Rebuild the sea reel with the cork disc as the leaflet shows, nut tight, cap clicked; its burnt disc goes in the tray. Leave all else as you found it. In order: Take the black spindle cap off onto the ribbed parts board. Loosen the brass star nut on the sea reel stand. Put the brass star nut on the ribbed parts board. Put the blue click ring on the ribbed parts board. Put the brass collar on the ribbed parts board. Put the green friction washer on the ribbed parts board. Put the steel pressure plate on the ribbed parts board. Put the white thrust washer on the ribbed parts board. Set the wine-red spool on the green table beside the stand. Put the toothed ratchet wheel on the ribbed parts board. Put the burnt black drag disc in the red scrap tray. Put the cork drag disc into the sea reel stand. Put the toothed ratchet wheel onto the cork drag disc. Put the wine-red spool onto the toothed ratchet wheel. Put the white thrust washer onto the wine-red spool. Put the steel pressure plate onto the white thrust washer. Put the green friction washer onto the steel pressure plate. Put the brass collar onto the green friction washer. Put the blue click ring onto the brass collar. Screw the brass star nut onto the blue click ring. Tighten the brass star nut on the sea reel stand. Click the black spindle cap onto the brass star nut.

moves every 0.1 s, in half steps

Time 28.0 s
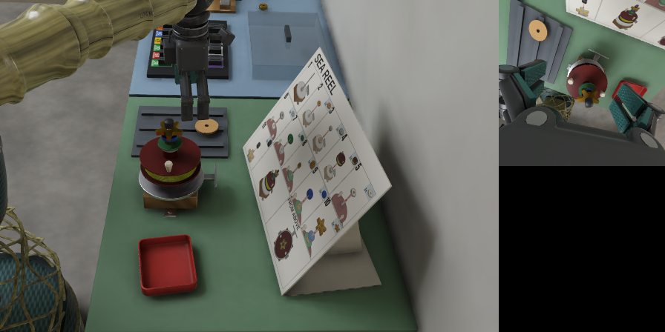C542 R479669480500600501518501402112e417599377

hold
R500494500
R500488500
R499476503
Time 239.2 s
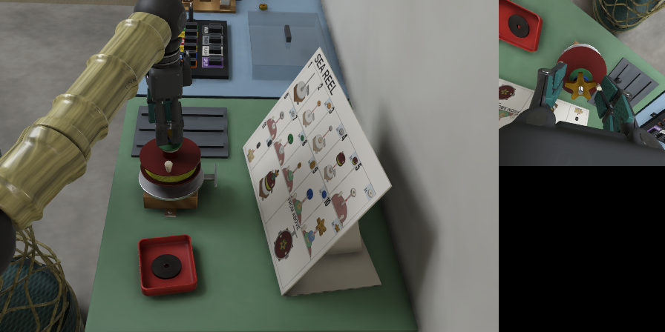C542 R467677469500600500469500595054e420639360

R500500500
hold
hold
hold
R500502504500524500500
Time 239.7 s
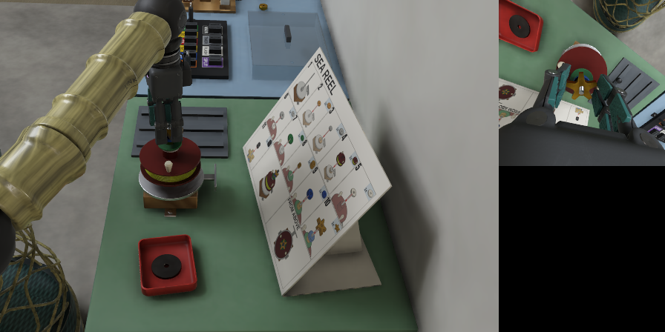C542 R467677469500600500472500596050e420639360

R499502507500566500500e487470506
R497502508500596500500e482460508
R500502509500606500500
R500502509500608500500e478452514
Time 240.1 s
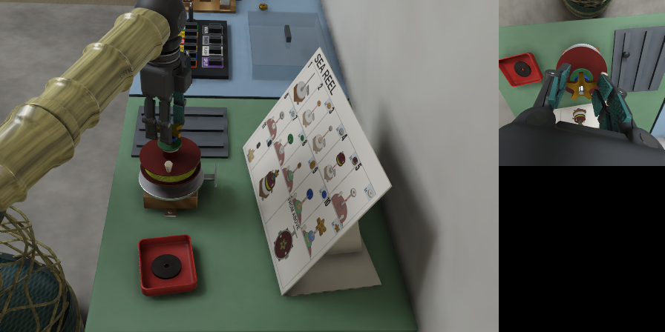C542 R467677470500600500541500591050e416630362

R501502508500608500500e479454516
R503502507500608500500e477452517
R503502507500608500500e476450519
R505502507500610500500e475450522
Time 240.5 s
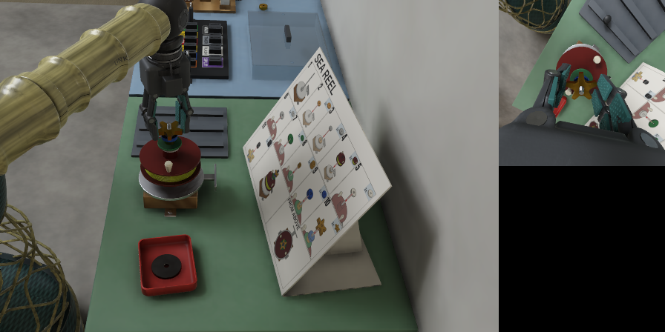C542 R467677471500600500595500533050e411620365

R504502505498612501500e472448525
R506502504498614501500
R505502502498612501500e467446530
R504502500498612501500
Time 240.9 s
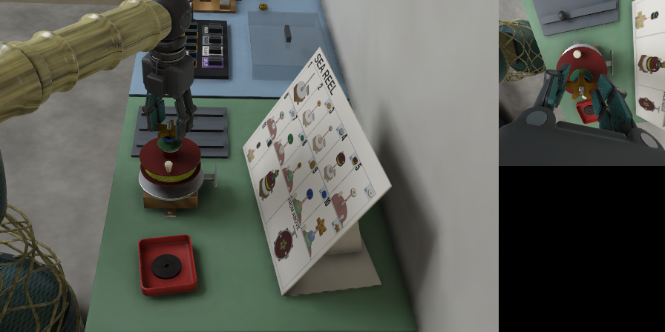C542 R469677472500600501587500450050e404608371

R504502498498614501500e465446535
R504502498498616501500
R503504497498616501500e460444544
R500504496498618501500
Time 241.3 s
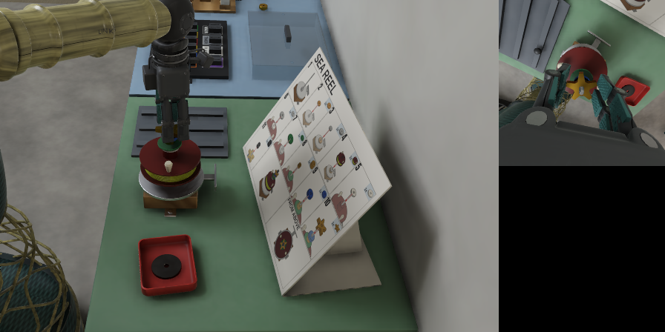C542 R470677471500600501516501401050e396596379

R500504496498618501500e456444554
R498504496498616501500
R496504495498618501500e453446567
R495504498498616501500
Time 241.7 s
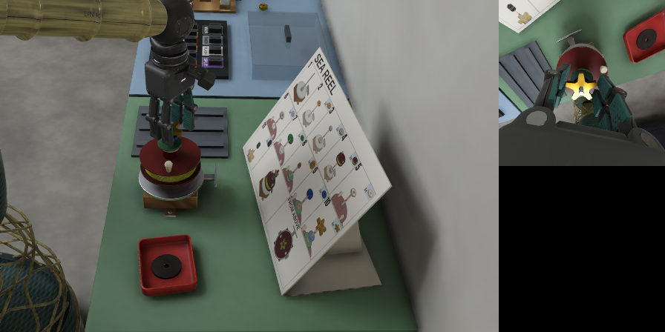C542 R470677469500600501433501426050e386584392

R495504498498598501500e460458568
R496504500498570501500
R496504502498548501500
R496504502498536501500e488486532
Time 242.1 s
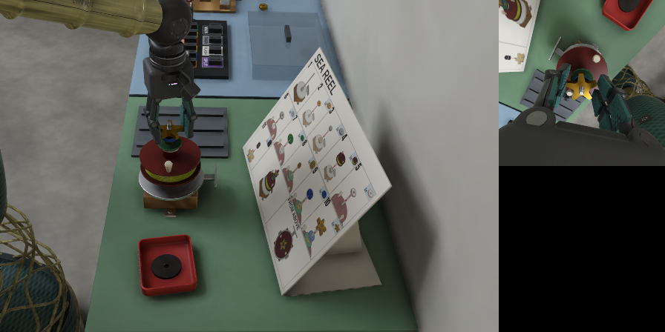C542 R469677468501600501406501467050e378577403

R496504502498530501500
R497504503498524501500
R497504503498516501500
R499504503498510501500
